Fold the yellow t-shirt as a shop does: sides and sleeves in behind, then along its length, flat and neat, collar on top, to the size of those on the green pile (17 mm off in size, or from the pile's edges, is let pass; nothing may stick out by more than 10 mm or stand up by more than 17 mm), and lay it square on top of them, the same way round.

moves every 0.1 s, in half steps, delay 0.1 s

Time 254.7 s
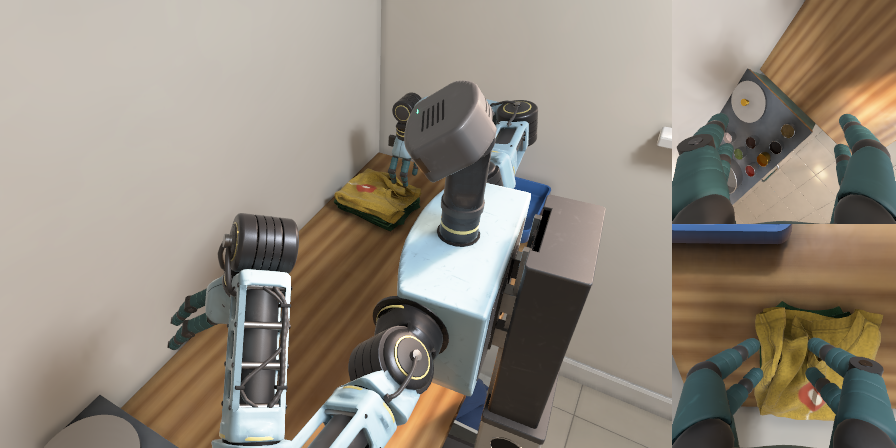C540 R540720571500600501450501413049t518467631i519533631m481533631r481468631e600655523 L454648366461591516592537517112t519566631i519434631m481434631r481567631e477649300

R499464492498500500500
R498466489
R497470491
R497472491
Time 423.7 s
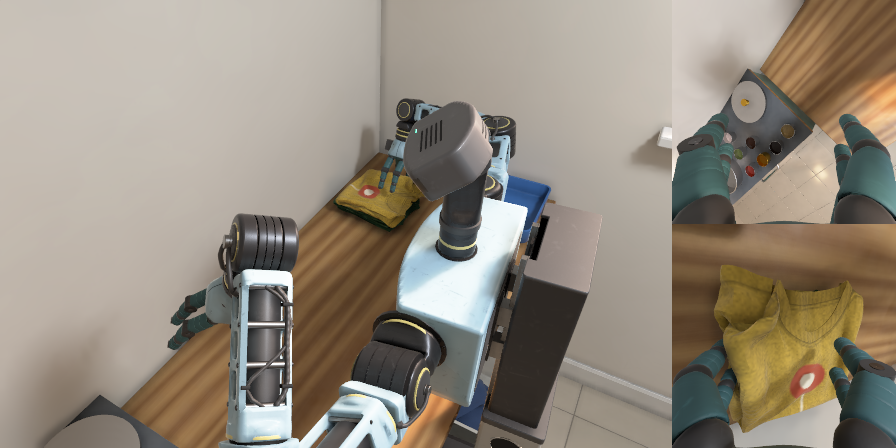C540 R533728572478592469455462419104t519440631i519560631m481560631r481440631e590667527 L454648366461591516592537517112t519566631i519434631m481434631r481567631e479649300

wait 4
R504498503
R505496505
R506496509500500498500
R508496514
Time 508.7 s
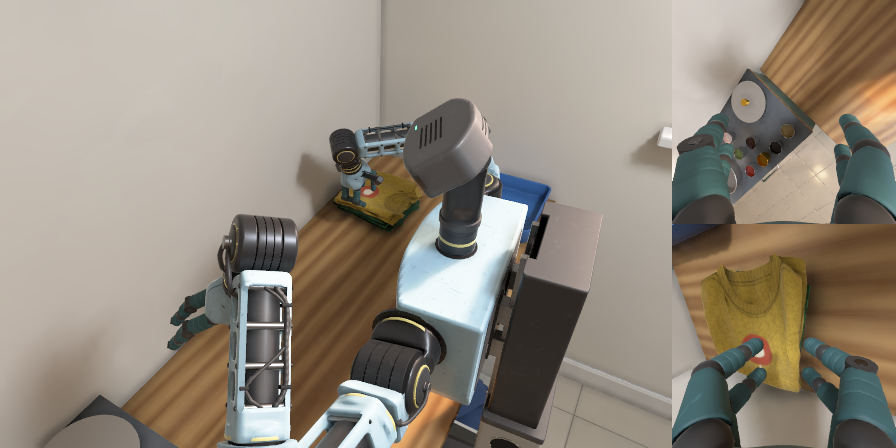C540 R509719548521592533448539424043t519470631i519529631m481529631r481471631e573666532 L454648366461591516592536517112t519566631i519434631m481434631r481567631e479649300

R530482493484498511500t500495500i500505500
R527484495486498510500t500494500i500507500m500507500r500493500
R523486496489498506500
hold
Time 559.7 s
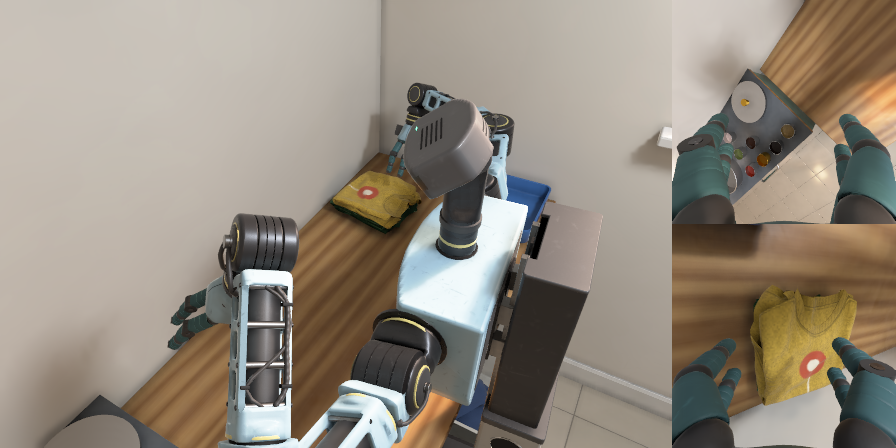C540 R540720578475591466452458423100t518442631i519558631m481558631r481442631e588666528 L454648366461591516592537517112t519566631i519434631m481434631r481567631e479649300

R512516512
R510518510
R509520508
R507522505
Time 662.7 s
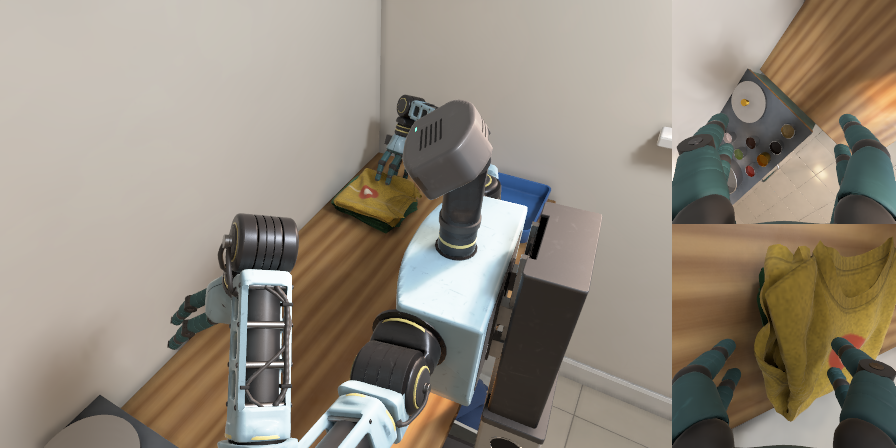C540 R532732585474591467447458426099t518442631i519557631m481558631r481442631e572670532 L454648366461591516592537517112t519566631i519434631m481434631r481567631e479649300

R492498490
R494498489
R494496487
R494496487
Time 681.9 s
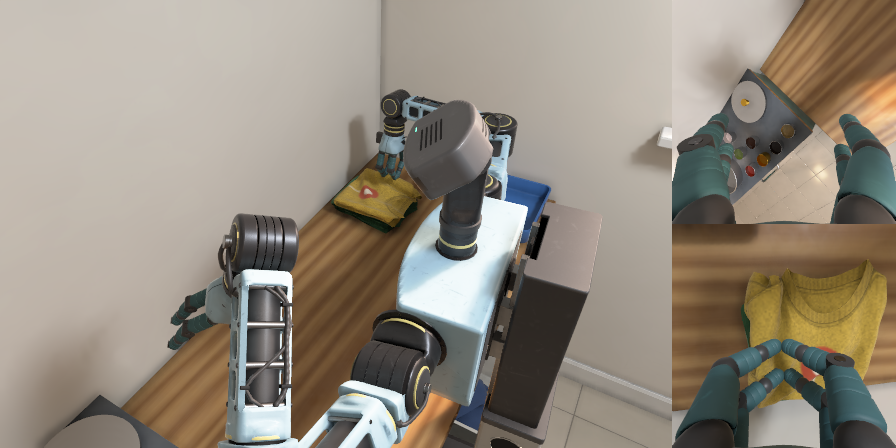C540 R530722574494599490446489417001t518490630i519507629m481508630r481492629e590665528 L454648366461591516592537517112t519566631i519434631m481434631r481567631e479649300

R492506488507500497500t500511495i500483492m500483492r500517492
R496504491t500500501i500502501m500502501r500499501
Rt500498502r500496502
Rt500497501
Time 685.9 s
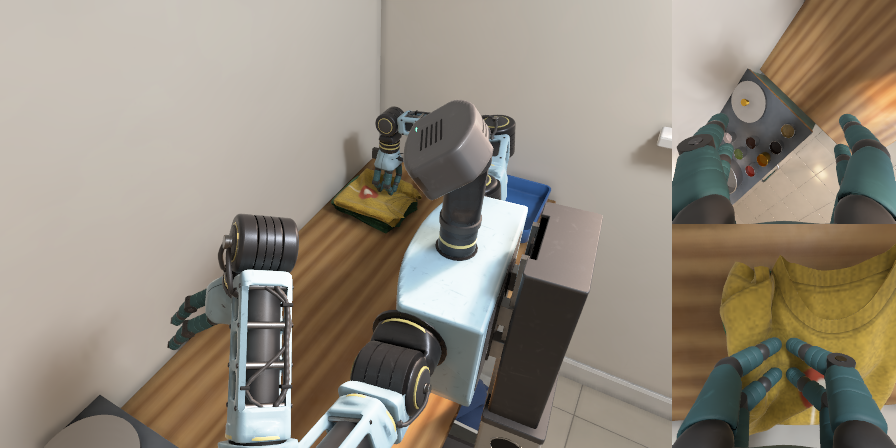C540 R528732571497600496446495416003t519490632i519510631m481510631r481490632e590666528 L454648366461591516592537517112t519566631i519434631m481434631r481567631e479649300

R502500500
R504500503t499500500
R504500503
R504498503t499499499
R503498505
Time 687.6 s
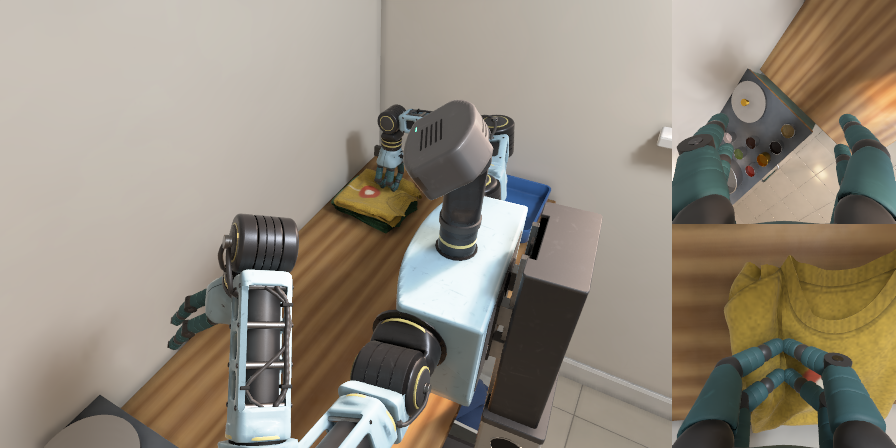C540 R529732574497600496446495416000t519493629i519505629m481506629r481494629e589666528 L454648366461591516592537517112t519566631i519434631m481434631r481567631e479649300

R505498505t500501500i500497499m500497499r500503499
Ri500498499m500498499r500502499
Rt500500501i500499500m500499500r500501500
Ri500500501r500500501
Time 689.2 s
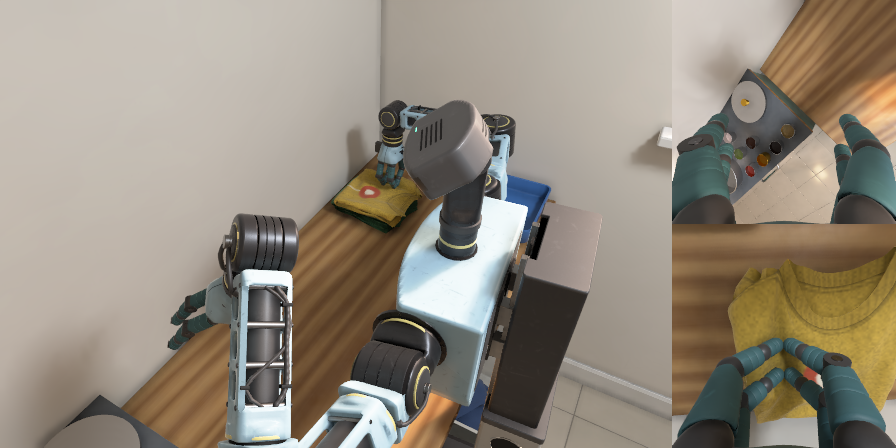C540 R530729575497600496446495416000t519492631i519507631m481507631r481492630e590666528 L454648366461591516592537517112t519566631i519434631m481434631r481567631e479649300

R500484498
R502484500
R504484503498500502500m500501500
R505486505
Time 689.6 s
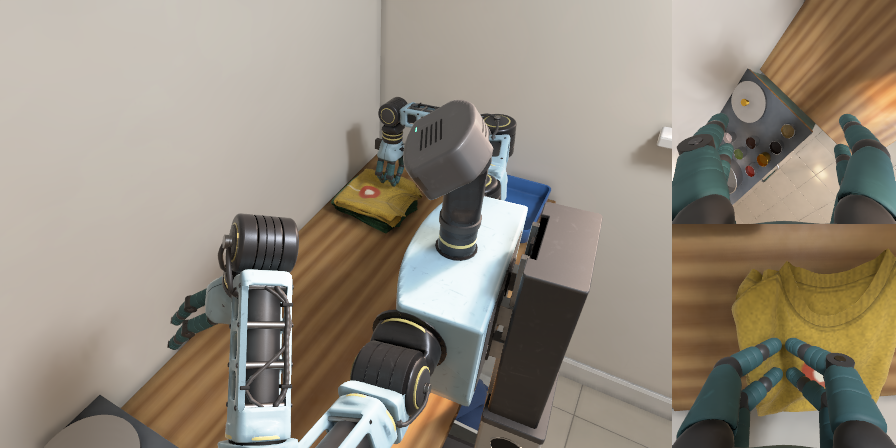C540 R530726575497600496446495416003t519490631i519509631m481510631r481491631e590666528 L454648366461591516592537517112t519566631i519434631m481434631r481567631e479649300

R505486505496500501500
R505488507
R507490507498502502500
R506492509498502502500
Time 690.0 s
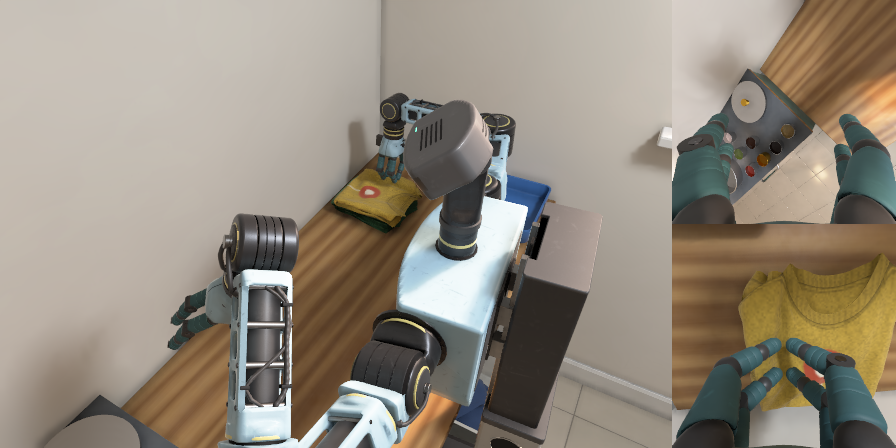C540 R531724576496600494446493416004t519490631i519510631m481510631r481491631e589666528 L454648366461591516592537517112t519566631i519434631m481434631r481567631e479649300

R508494510
R508496512
R508500510
R508502510
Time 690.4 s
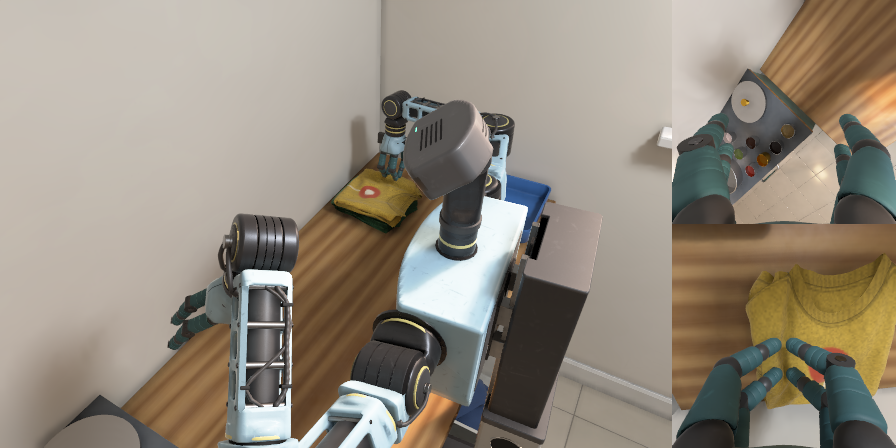C540 R532724578496600493445492417004t519490631i519510631m481510631r481491631e588666528 L454648366461591516592537517112t519566631i519434631m481434631r481567631e479649300

R506506509
R507508507
R505510505
R504508503
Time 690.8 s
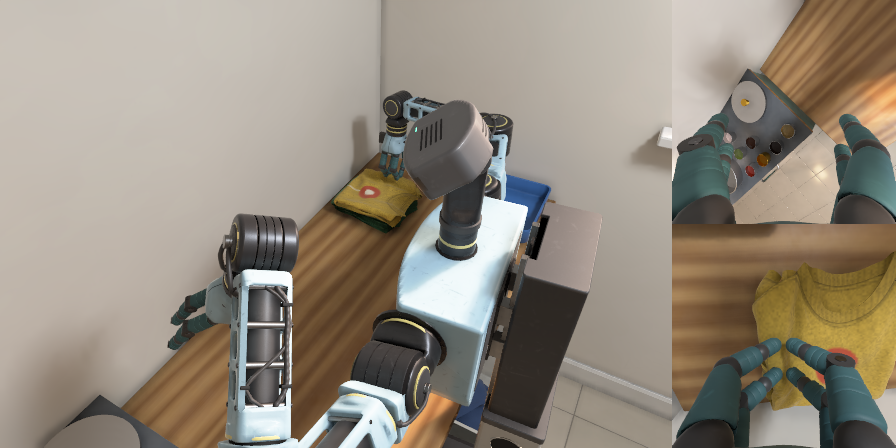C540 R533725580496600493445492417004t519490631i519510631m481510631r481491631e588666528 L454648366461591516592537517112t519566631i519434631m481434631r481567631e479649300

R502508500
R502508498
R502508498
R500506498
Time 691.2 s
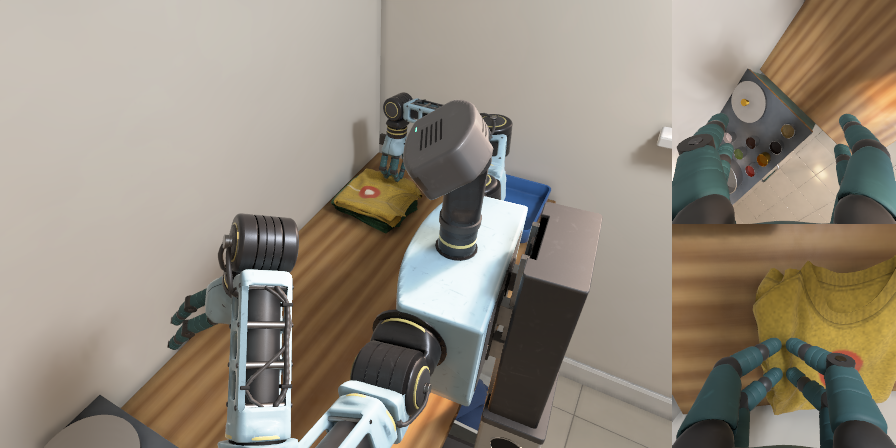C540 R533727580496600493445492417004t519490631i519510631m481510631r481491631e588666528 L454648366461591516592537517112t519566631i519434631m481434631r481567631e479649300

R500506498
R500506498
R502508498
R502508498
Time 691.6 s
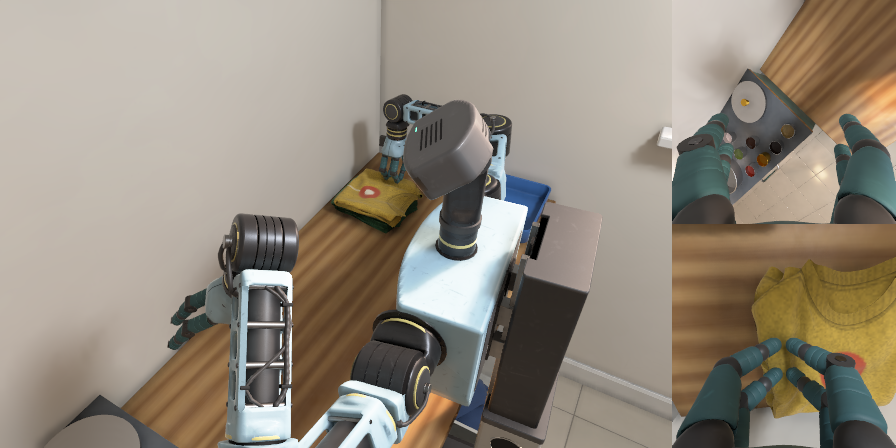C540 R533728580496600493445492417004t519490631i519510631m481510631r481491631e587666528 L454648366461591516592537517112t519566631i519434631m481434631r481567631e479649300

R502508498
R500508498
R500508498
R500508498
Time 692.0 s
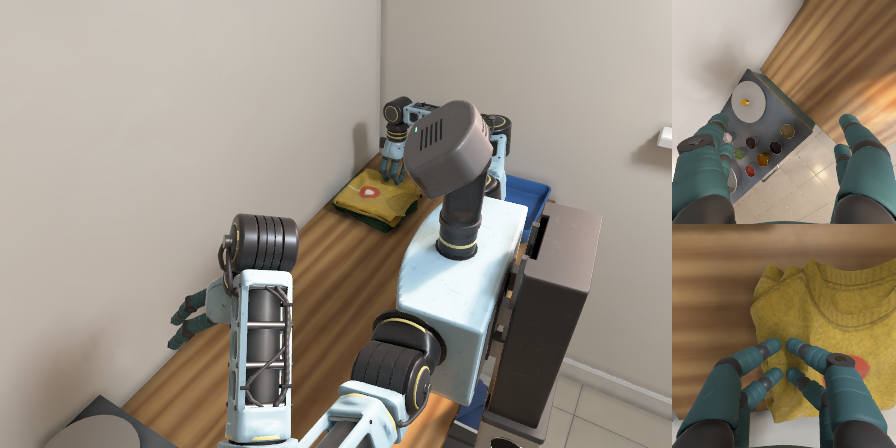C540 R533730580496600493445492417004t519490631i519510631m481510631r481491631e587666528 L454648366461591516592537517112t519566631i519434631m481434631r481567631e479649300

R500506498r500499500
R500506498
R500508498
R502508498
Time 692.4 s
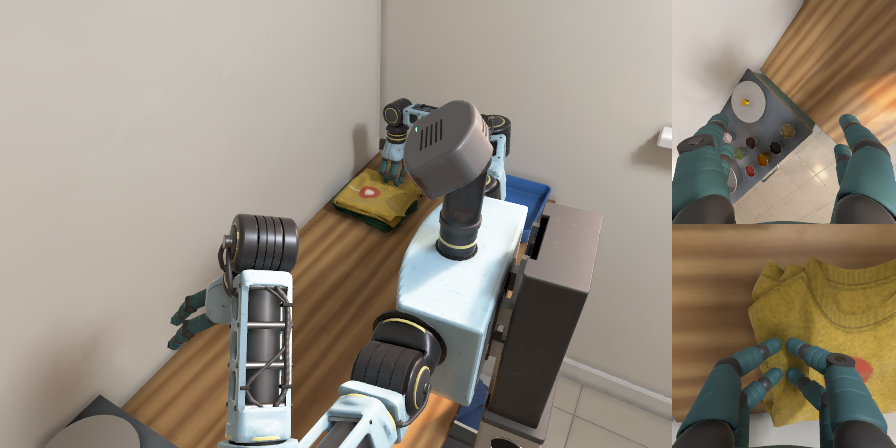C540 R533731580496600493445492417003t519490631i519510631m481510631r481490631e587667529 L454648366461591516592537517112t519566631i519434631m481434631r481567631e479649300

R502508500
R502508500
R500510500
R500512498
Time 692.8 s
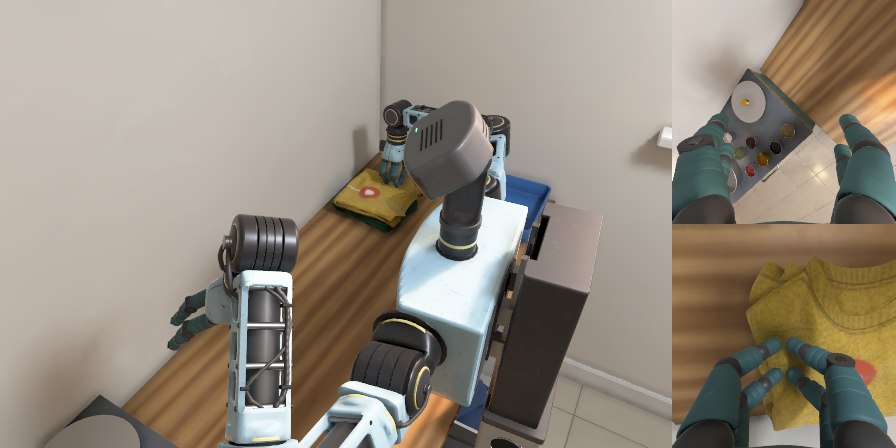C540 R533732580496600493445492417003t519490631i519510631m481510631r481491631e587667529 L454648366461591516592537517112t519566631i519434631m481434631r481567631e479649300

Rr500498501
R502500500t499500501i500501500
Rr500497501
R500500500
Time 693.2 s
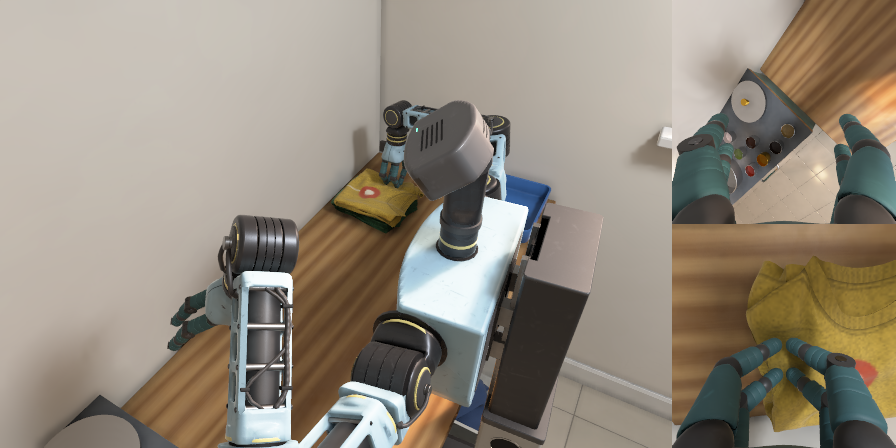C540 R533732580496600493445492417003t518490631i519510631m481510631r481491630e587667529 L454648366461591516592537517112t519566631i519434631m481434631r481567631e479649300

Rt500499500
hold
Rm500501501r500497502
Rr500497502
R502502498
R502504498t500499500
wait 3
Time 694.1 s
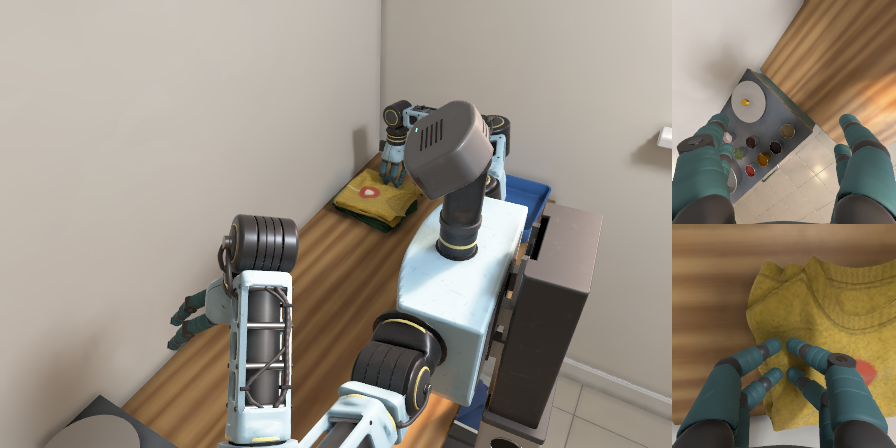C540 R533732580496600493445492417004t519490631i519510631m481510631r481490631e587667529 L454648366461591516592536517112t519566631i519434631m481434631r481567631e479649300

Rt501499501r500496502
hold
Ri500500501m500500499
Rr500496501
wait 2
Rt500499500
Rm500501501
R502500498
R502494498i500501500
R502490500t499499500
R502486500
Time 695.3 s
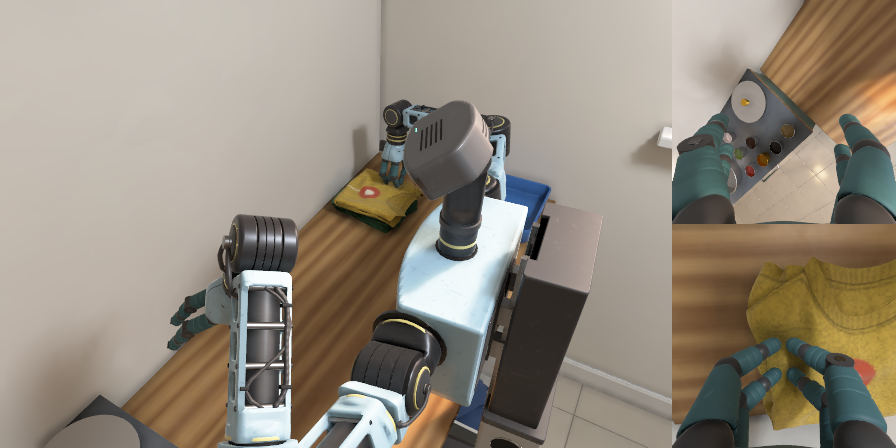C540 R533732580496600493445492417004t519489631i519510632m481510631r481489631e587667529 L454648366461591516592536517112t519566631i519434631m481434631r481567631e479649300

R502486498
R500484498t500501500m500499500
R500484498r500501500
R500484498r500502499
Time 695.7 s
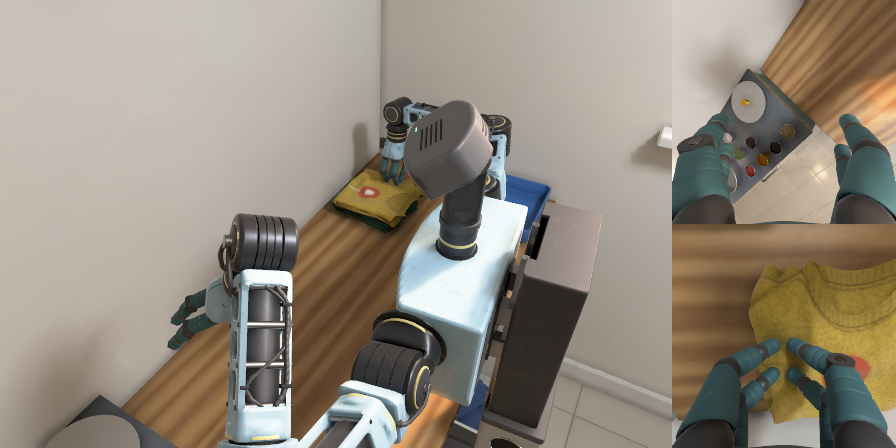C540 R533729580496600493445492417005t518489631i519510632m481510631r481487632e587667528 L454648366461591516592537517112t519566631i519434631m481434631r481567631e479649300

R500484500r500503499
R498484502
R495486503
R491488503500498502500
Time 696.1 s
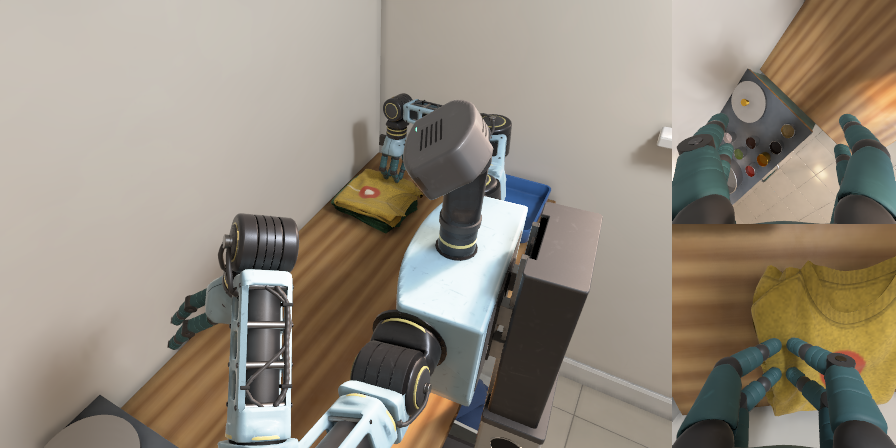C540 R533727581496600493445492417004t518490631i519511632m481510631r481489631e587666529 L454648366461591516592537517112t519566631i519434631m481434631r481567631e479649300

R491492503
R489492504
R491494506
R489494506
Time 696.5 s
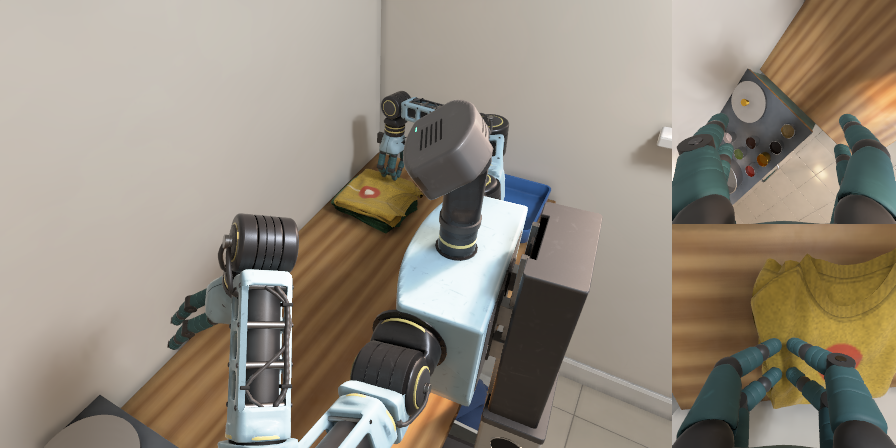C540 R531726582495600493446491416004t518490631i519511632m481510631r481490631e586666529 L454648366461591516592537517112t519566631i519434631m481434631r481567631e479649300

R489494506
R489494506
R489494506
R489494506
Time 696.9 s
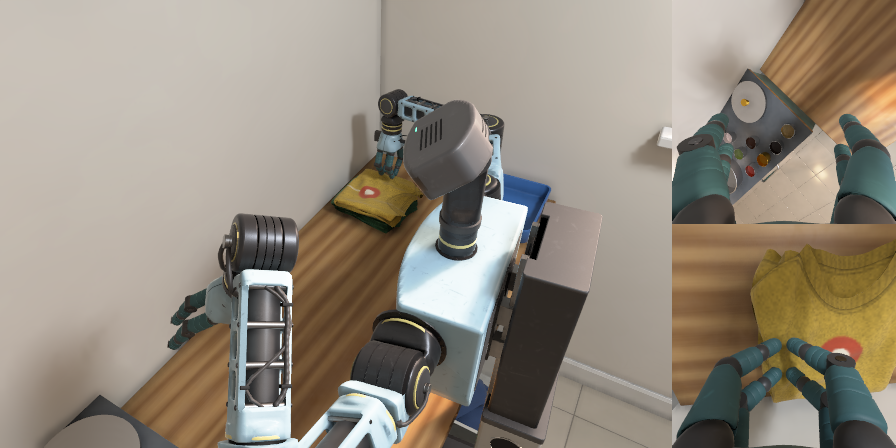C540 R529725583495600492446491416004t518490631i519511632m481510631r481490631e583667530 L454648366461591516592537517112t519566631i519434631m481434631r481567631e479649300

R489496506
R489496506
R489496506500500500500
R489496506
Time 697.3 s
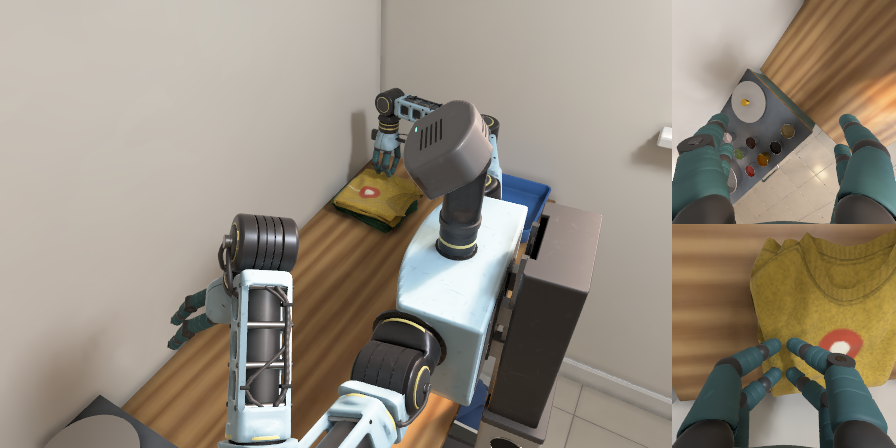C540 R527724584495600492446491416004t518490631i519511632m481510631r481490631e580667531 L454648366461591516592537517112t519566631i519434631m481434631r481567631e479649300

R489498506
R489498504
R491498504
R489498504
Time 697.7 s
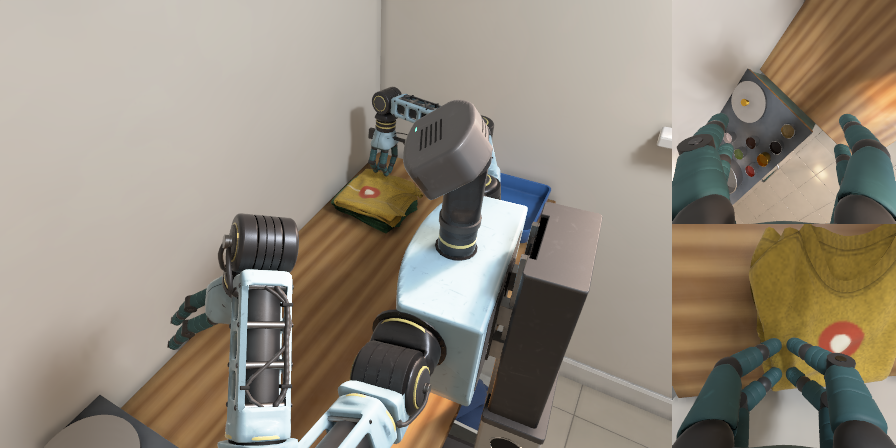C540 R525724586495600492446491416004t518490631i519511632m481510631r481490631e577667531 L454648366461591516592537517112t519566631i519434631m481434631r481567631e479649300

R489500506
R489500506
R489502506
R489502506
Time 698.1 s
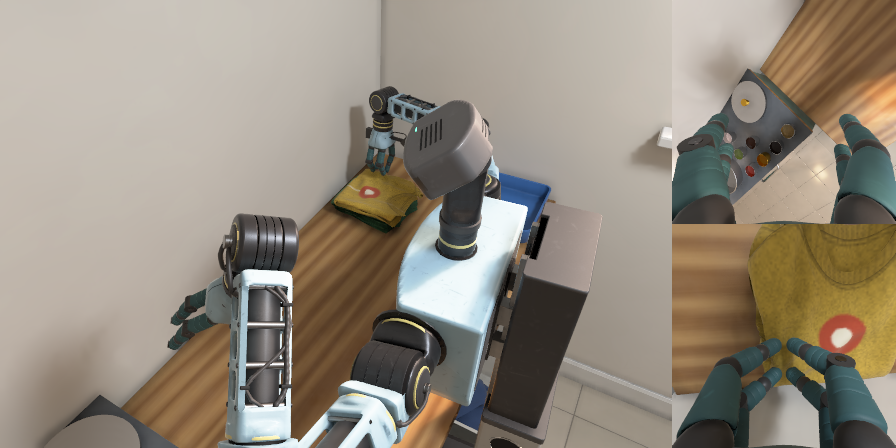C540 R523724587495600492446491416004t518490631i519511632m481510631r481490631e574668532 L454648366461591516592537517112t519566631i519434631m481434631r481567631e479649300

R489502506
R489502506
R491502506
R491502506
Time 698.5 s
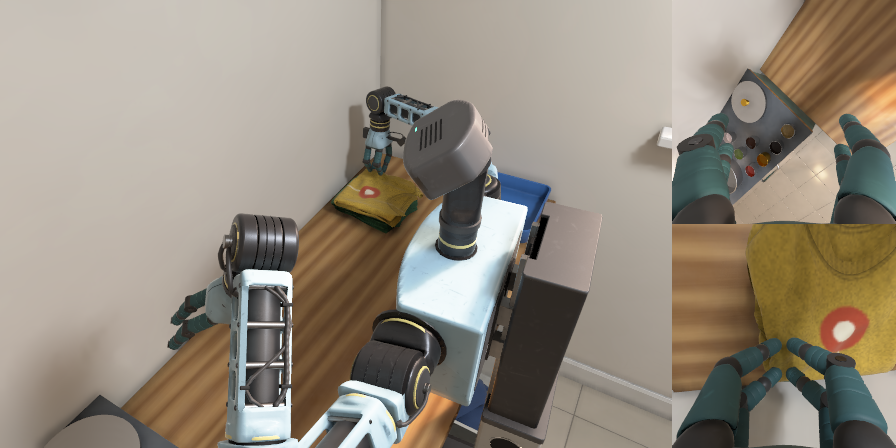C540 R521725588495600492446491416004t518490631i519511632m481510631r481490631e571668532 L454648366461591516592537517112t519566631i519434631m481434631r481567631e479649300

R489504506
R489504506
R491504503
R498506502
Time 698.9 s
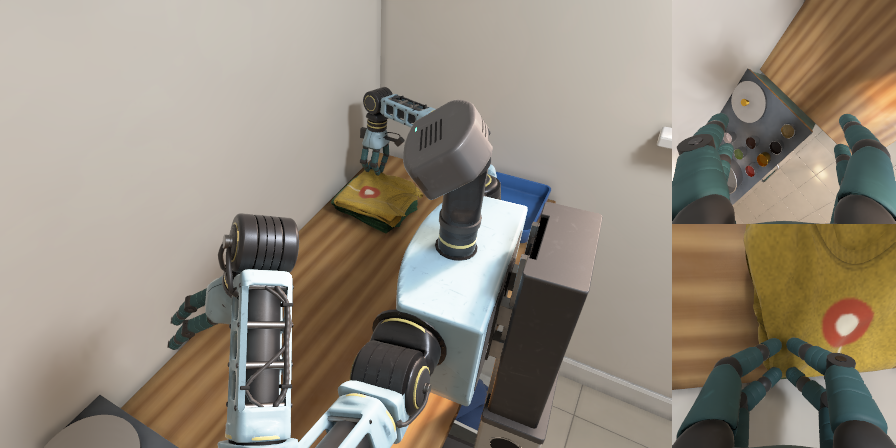C540 R519726590495600492446491416004t518490631i519511632m481510631r481490631e567669532 L454648366461591516592537517112t519566631i519434631m481434631r481567631e479649300

R500506500
R500508498
R500506498
R500506498
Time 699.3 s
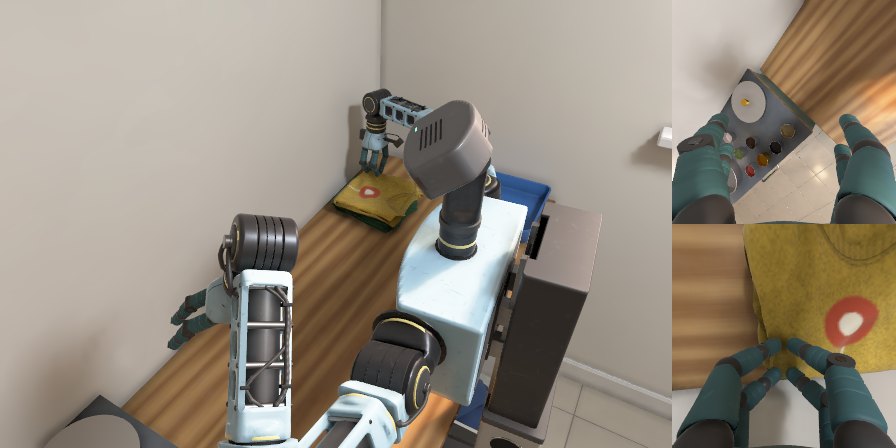C540 R519727590495600492446491416004t518490631i519511632m481510631r481490631e566669532 L454648366461591516592537517112t519566631i519434631m481434631r481567631e479649300

R500506498
R500508498
R502508498
R502508498
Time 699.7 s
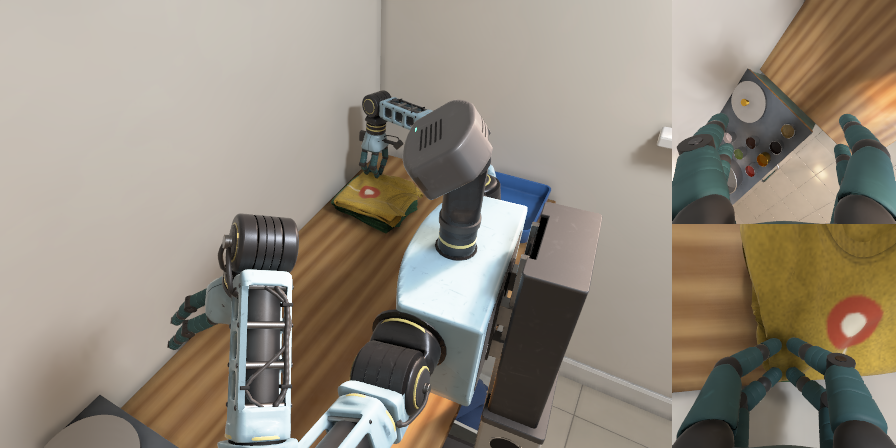C540 R518729590495600492446491416004t518490631i519511632m481510631r481490631e566670532 L454648366461591516592537517112t519566631i519434631m481434631r481567631e479649300

R502506498
R500506498
R500506498
R500508498
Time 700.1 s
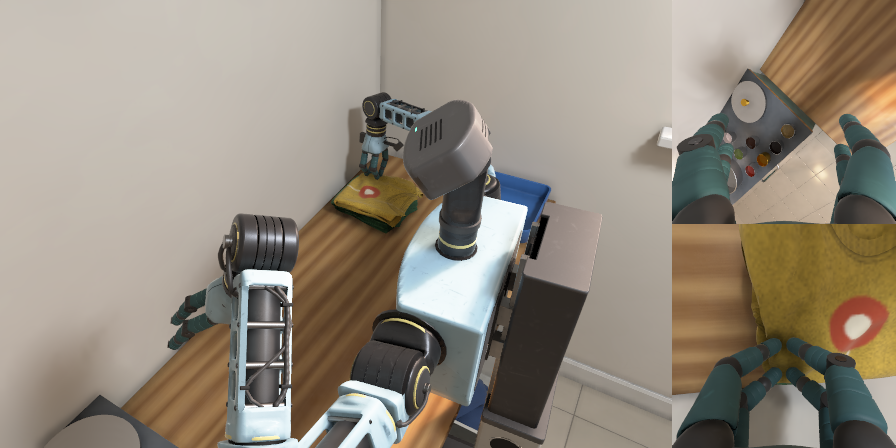C540 R518730590495600492446491416004t518490631i519511632m481510631r481490631e566670532 L454648366461591516592537517112t519566631i519434631m481434631r481567631e479649300

R502508498
R502508498
R500508498
R500508498i500499500
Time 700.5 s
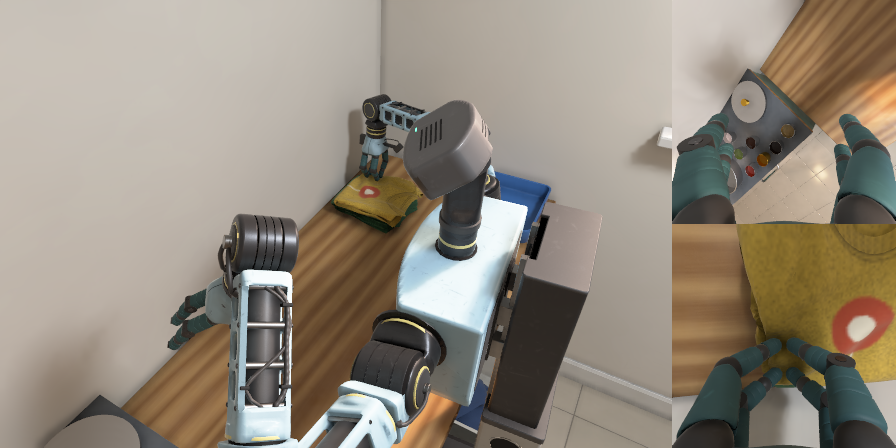C540 R519732590495600492446491416004t518490631i519511632m481510631r481490631e565670532 L454648366461591516592537517112t519566631i519434631m481434631r481567631e479649300

R500508498i500499499
R502510498m500501500
R502510498t501500500r500499500
R502512498
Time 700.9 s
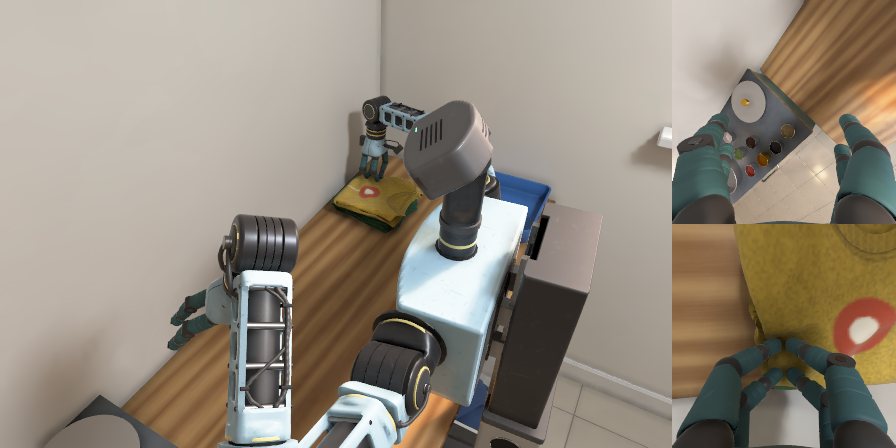C540 R518733590495600492446491416003t518490631i519510631m481510631r481491631e565671532 L454648366461591516592537517112t519566631i519434631m481434631r481567631e479649300

R500498500
Rr500499501
Ri500501501
R502502498r500499501
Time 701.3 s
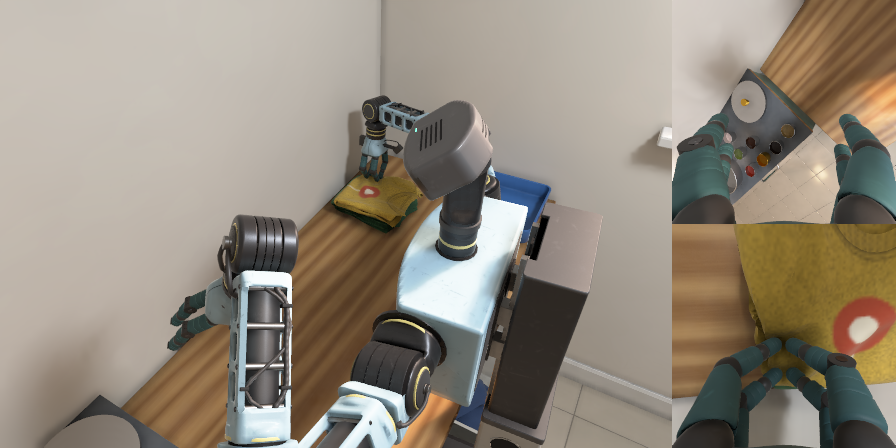C540 R518732590495600492446491416003t519490631i519510631m481510631r481490631e565671532 L454649366461591516592536517112t519566631i519434631m481434631r481567631e479649300

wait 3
Rt499499500
R502504498
hold
Rt500499501r500498500
hold
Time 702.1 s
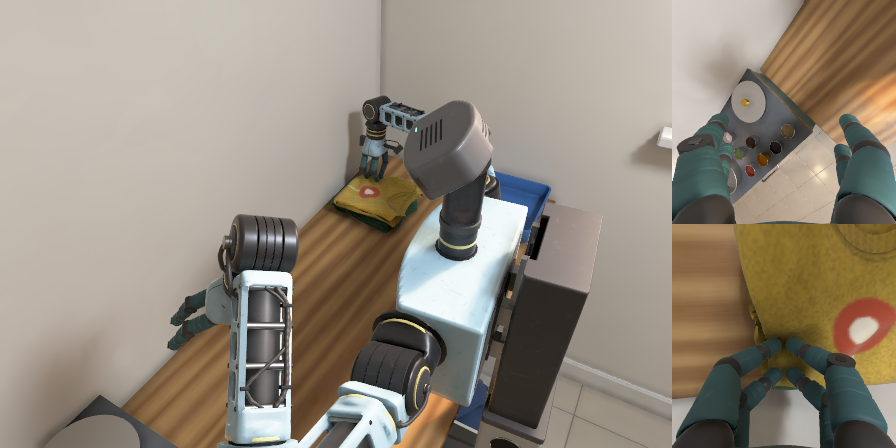C540 R518733590495600492446491416004t518490631i519510631m481510631r481490631e565671532 L454648366461591516592537517112t519566631i519434631m481434631r481567631e479649300

hold
hold
hold
Rr500499501
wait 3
R500498500
R500494500
R502488500
R502484498
R502478498
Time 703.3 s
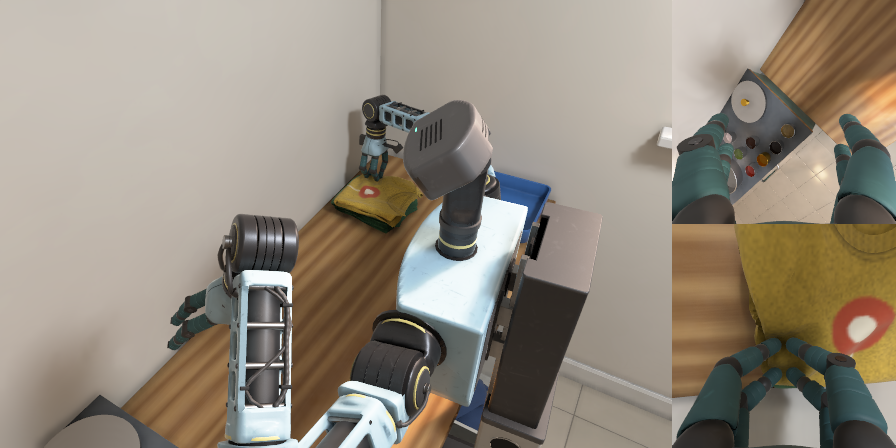C540 R518732590495600492446491416004t518490631i519510631m481510631r481490631e565671532 L454648366461591516592537517112t519566631i519434631m481434631r481567631e479649300

R500476498
R500472498t500501500r500501500
R500472498t500495500i500505500m500505500r500495500
R503470496t500483500i500517500m500517500r500483500
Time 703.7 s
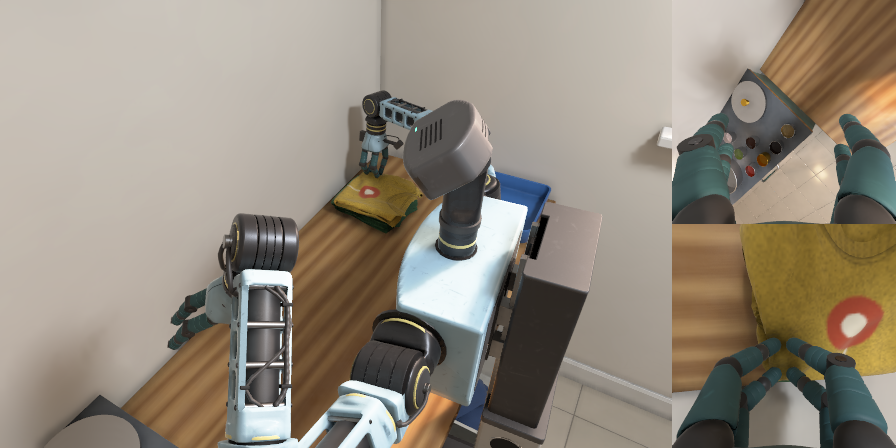C540 R518728590495600492446491416005t518489632i519510631m481510631r481489632e566670532 L454648366461591516592537517112t519566631i519434631m481434631r481567631e479649300

R503468494502500500500t500472500i500528500m500528500r500472500
R504466489t500465500i500536500m500536500r500464500
R508466481504502499500t500462499i500540499m500540499r500460499
R513466472504502499500t500472499i500532499m500532499r500468499
